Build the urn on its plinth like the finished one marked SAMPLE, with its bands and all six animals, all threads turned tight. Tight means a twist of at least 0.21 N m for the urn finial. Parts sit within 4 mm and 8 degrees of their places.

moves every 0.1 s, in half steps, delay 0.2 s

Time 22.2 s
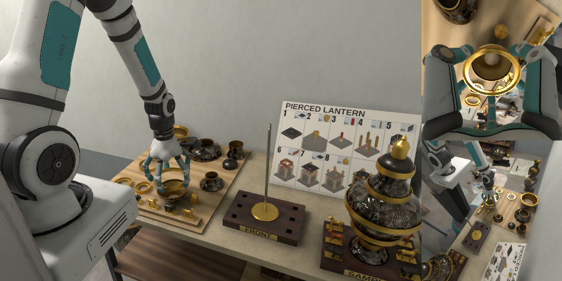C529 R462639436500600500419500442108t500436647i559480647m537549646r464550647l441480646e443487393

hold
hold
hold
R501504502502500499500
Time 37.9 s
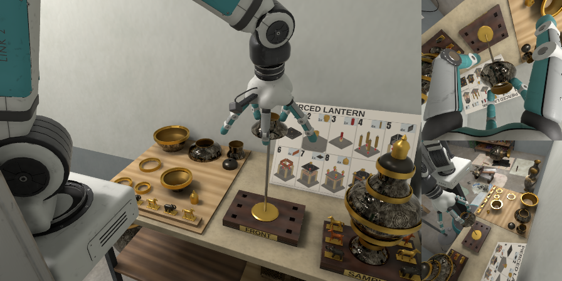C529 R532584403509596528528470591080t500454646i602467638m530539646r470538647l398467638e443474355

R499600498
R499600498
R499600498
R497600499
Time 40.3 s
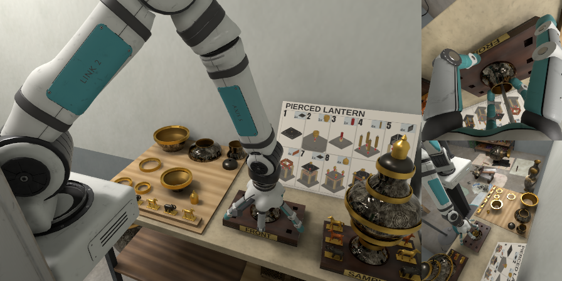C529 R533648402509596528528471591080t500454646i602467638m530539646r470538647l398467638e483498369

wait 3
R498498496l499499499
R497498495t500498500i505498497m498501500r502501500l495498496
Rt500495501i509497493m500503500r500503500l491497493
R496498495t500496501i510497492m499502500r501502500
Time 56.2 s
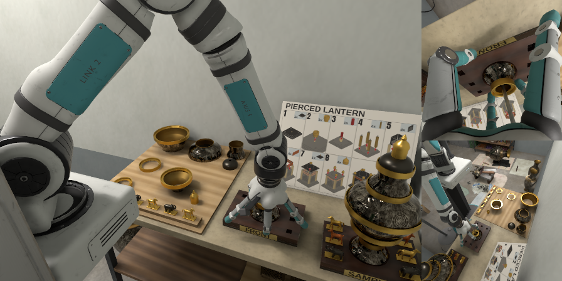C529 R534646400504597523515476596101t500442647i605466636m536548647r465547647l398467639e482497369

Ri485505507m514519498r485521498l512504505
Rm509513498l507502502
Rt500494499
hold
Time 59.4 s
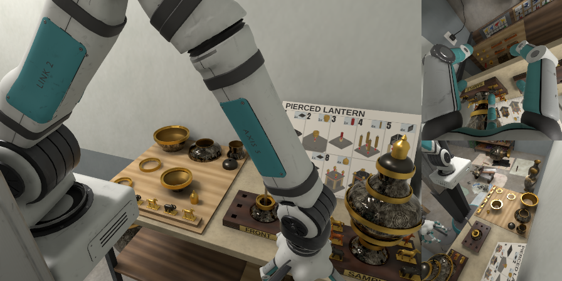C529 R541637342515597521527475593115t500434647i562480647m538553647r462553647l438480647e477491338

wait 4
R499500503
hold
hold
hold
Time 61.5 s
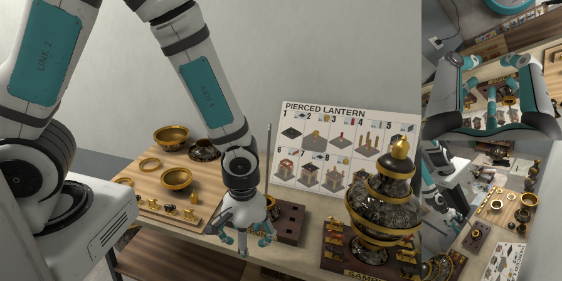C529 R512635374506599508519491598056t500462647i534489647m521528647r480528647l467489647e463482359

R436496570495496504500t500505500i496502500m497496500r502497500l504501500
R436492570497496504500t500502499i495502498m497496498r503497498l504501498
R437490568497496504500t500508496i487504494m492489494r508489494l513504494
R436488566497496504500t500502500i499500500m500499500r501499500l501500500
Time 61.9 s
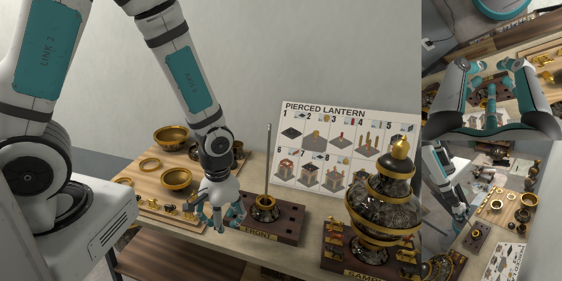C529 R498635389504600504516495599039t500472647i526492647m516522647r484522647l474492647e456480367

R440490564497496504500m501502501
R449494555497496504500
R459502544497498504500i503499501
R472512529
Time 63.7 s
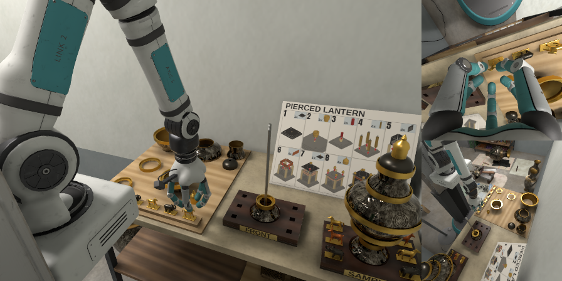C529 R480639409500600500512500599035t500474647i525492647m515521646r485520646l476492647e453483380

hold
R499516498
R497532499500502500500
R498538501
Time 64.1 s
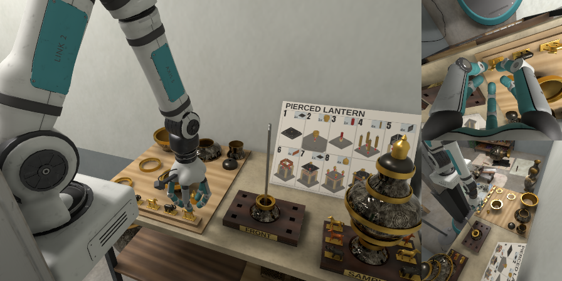C529 R480640409500600500512500599035t500474647i525492647m515521646r485520646l476492647e453483380

R500536500
R501530497
R501520497
R499508498
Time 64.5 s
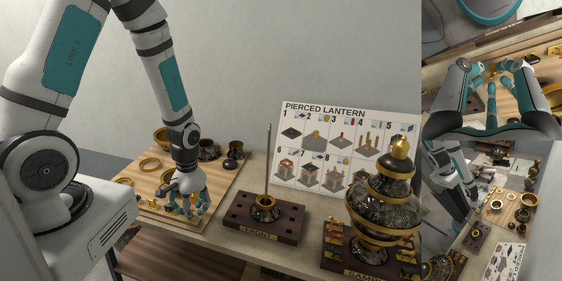C529 R480648409500600500513500599035t500474647i525492647m515521646r485520646l476492647e459488386

R499502498
hold
Rt500502500i498501500m500499500r501499500l501501500
Rt500505500i495502500m498496500r503496500l505502500
Rt500508500i492503500m496493500r505493500l508503500
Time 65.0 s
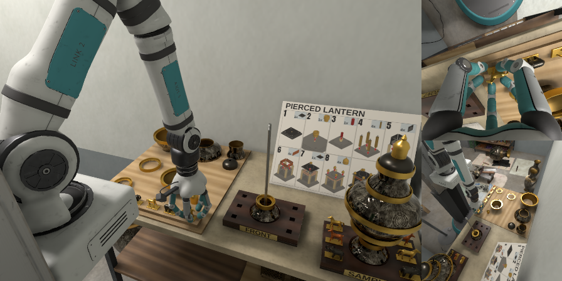C529 R480650409500600500513500599035t500474647i525492647m515521646r485520646l476492647e460489387

Rt500505500i495502500m494491500r503496500l510503500
Rt500505500i495502500m497496500r503496500l505501500
Rt500505500i495501500m497496500r503496500l505501500
Rt500502499i496501498m498498498r502497498l503501498
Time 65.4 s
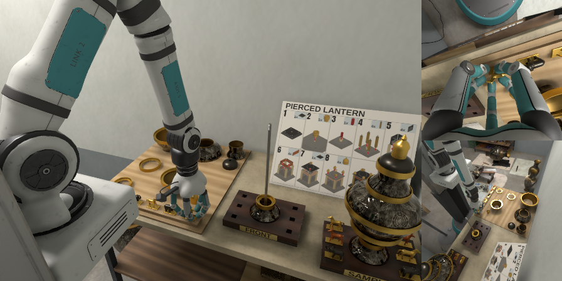C529 R480650409500600500513500599021t500481647i519494647m511515647r489515647l483495647e459489387

Rt500501498i495502497m498497497r502497497l504501497
R499496498t500503498i494503496m497495497r503496497l505502497
R499486498i495502498r502497499
R501474497t500503500
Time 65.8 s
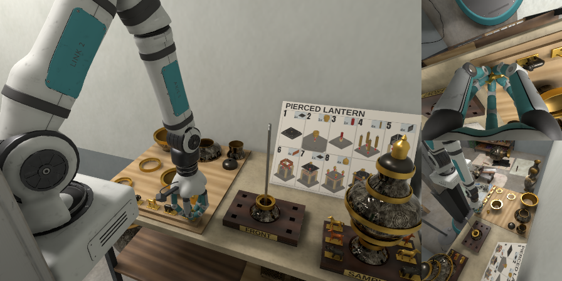C529 R480650409500600500513500599014t500484645i515494646m509513645r492512645l487496645e459489387

R501462497m498496499l503501499
R498460496
R499472498
hold
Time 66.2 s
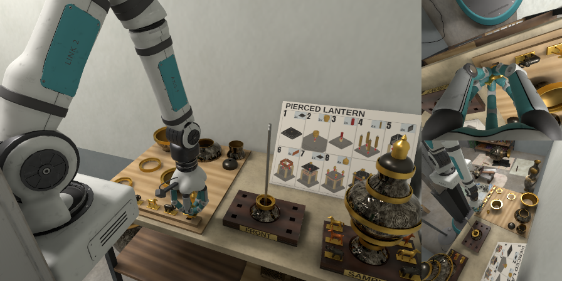C529 R480644409501600500513500599010t500487645i513494646m507512646r493510645l488496645e455485382

hold
hold
hold
R502484499500506500500
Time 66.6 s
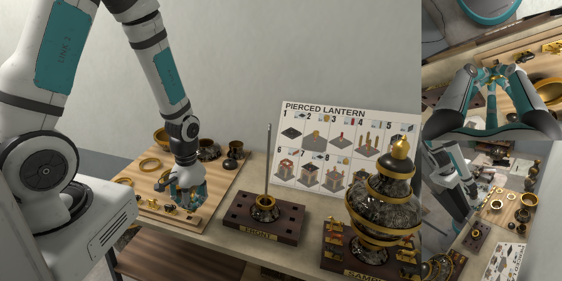C529 R480641409500600500513500599010t500487645i513494646m507512646r493510645l488496645e454484381

R504472500500518500500
R511474504500536500500
R517484507500552500500
R521492512500562500500
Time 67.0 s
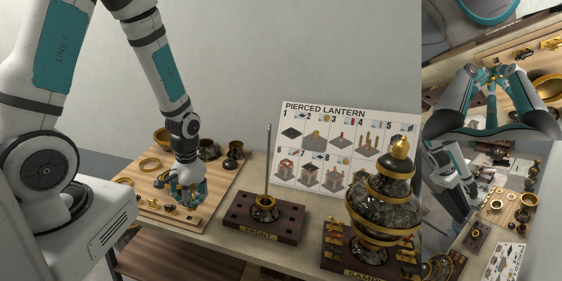C529 R481638409500600500522500597010t500487645i513494646m507512646r493510645l488496645e452482379

R523496511499568498500
R524498513499570498500
R524498513501570497500
R526498512502570499500
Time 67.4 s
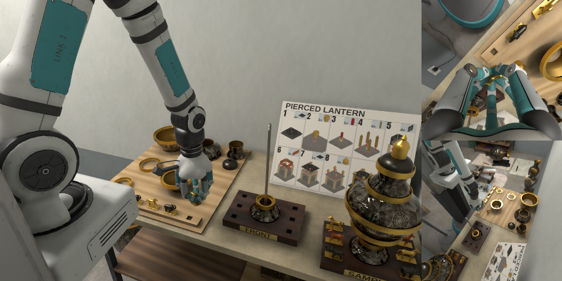C529 R485637412501600499564500577010t500487645i513494646m507512646r493510645l488496645e453483380

R528498513502570499500
R529494515499570498500
R533490518499570498500
R536486520501570497500
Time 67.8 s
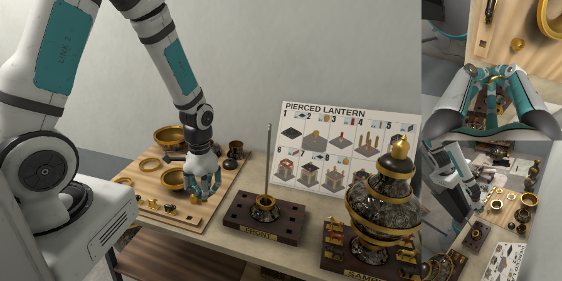C529 R491637415501600499594499535010t500487645i513494646m507512646r493510645l488496645e456485381

R542486522502570499500
R542488524501570497500
R542490522501570497500
R539492521501568497500
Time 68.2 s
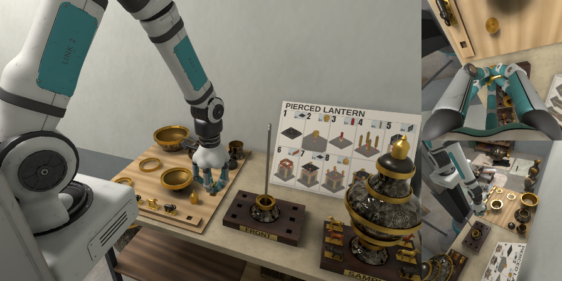C529 R499634420501600498599498484010t500487645i513494646m507512646r493510645l489496645e459487382

R537492518501568497500
R533490518501570497500
R530488517501570497500
R530486517501570497500
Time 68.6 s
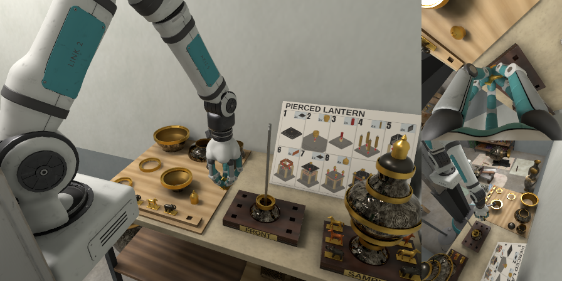C529 R507633425502600498578497438010t500487645i513494646m507512646r493510645l489496645e462489384

R530484517501570497500
R527484516501570497500
R527486514501568497500
R526490512501566497500
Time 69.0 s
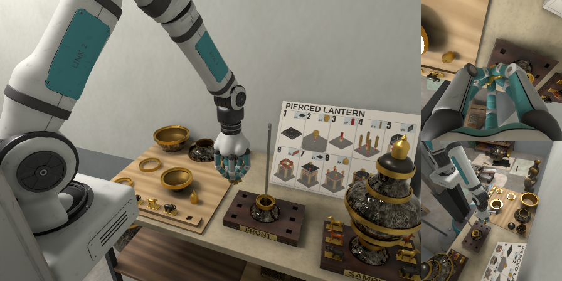C529 R514630429502600497537496407010t500487645i513494646m507512646r493510645l489496645e464491385

R524496513501560497500
R517512507501542497500
R511530504501526497500
R504550500
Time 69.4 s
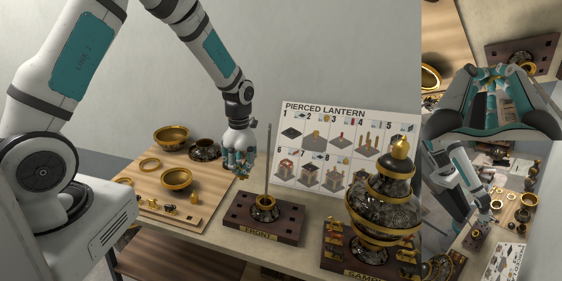C529 R519629432502600496492497400010t500487645i513494646m507512646r493510645l489496645e466493387

R500564500
R499560498
R499546498
R498522496
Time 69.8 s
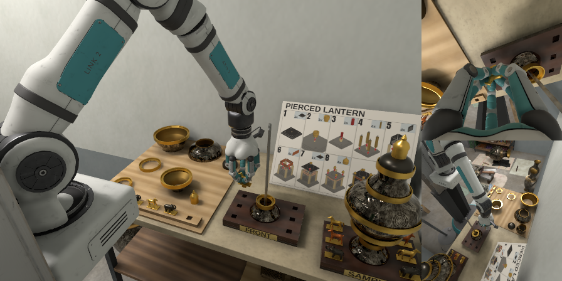C529 R520641432502600496485497401010t500487645i513494646m507512646r493510645l489496645e471500392

hold
R497498499
hold
hold
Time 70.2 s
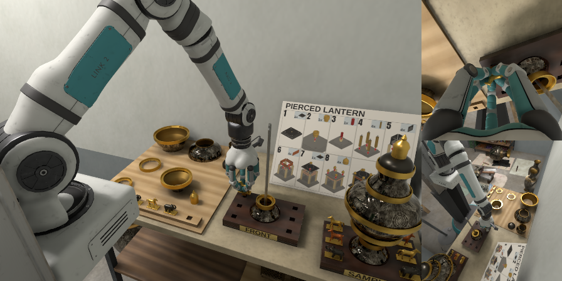C529 R520645432503600497485497401010t500487645i513494646m507512646r493510645l489496645e472501393

hold
R501502497500504500500
R500506496500506500500
R500510496
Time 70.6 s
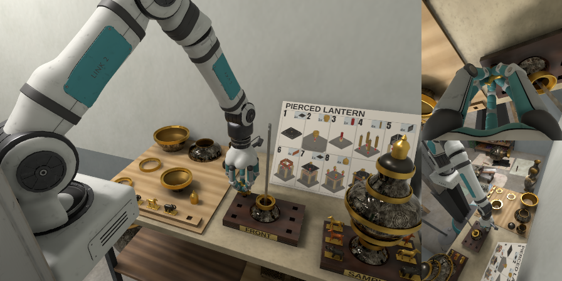C529 R520645432503600496484497401010t500487645i513494646m507512646r493510645l489496645e473502393

R499508498
R500504500
hold
R499498498
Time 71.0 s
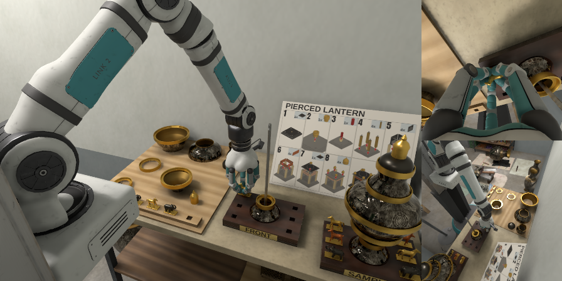C529 R520648432503600496482497402010t500487645i513494646m507512646r493510645l489496645e473503393

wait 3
R499504498
R499510498
Rt500498500i500502499m501499499r499501500l499500500
Rt500493501i505500500m504504500r496506501l493498501
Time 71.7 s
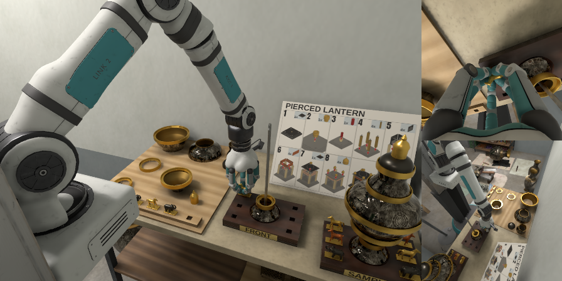C529 R520648432503600496482497402010t500487645i513494646m507512646r493510645l489496645e474504394

Rt500490502i509499501m507507501r494509502l489497502
Rt500491501i510499501m507507501r494508502l490497501
Ri509499501
Ri507499501
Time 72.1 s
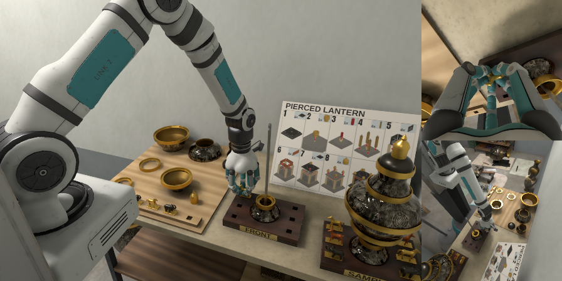C529 R520649432503600496482497402023t500480647i518493646m511516646r489516646l482494646e474504394

Ri502500500r499501500
Ri499500500
hold
Ri498500500m500499500
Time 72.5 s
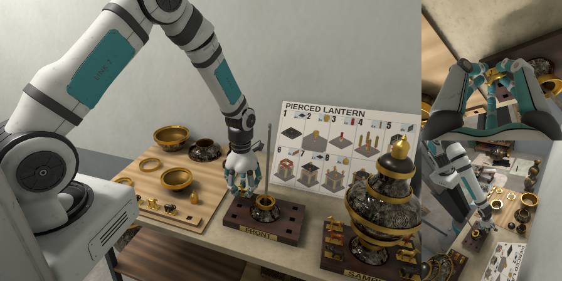C529 R520649432503600496482497402032t500476646i523493647m515520647r486519647l477493646e474504394

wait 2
R499476498
R499454498t500498500i502499500m501502500r499502500l498499500
R496442497t500497500i503499500m501503500r498503500l497499500
R489446496500498500500
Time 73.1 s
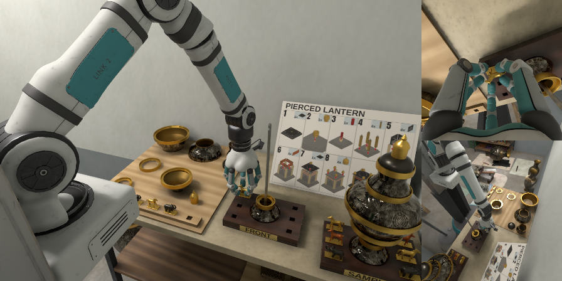C529 R520644432503600497482497402032t500476646i523492647m515519647r486519647l477493646e472501392

R471462490500490500500
R448478483499480503500
R418494472499470503500
R400502468500462504500
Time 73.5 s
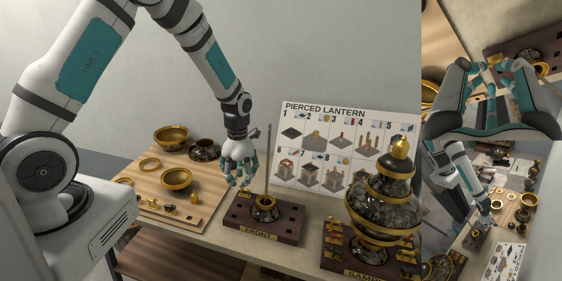C529 R514636430503600497490497401038t500473646i526492647m516522647r484522647l475492646e466494389

R399502468502460504500
R407496471502460504500
R403494469502460504500
R398494467502462504500
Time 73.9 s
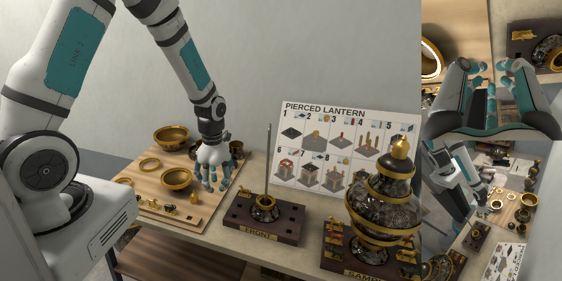C529 R494637424502600498518497402038t500473646i526491647m516522647r484522647l474492646e457487385

R398490467504464503500
R403488469503468501500
R426498475501478502500
R450514484501486502500
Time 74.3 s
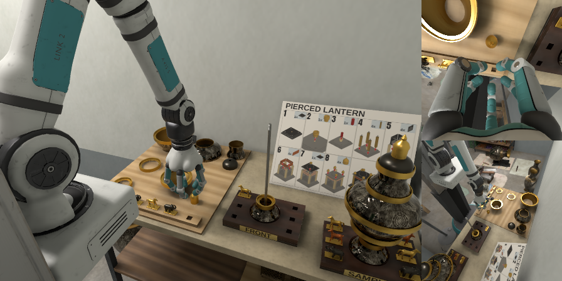C529 R472635417501600500544499410038t500473646i526491647m516522647r484522647l474492646e446481380

R476526491
R494530496501498502500
R501520497
R501508497
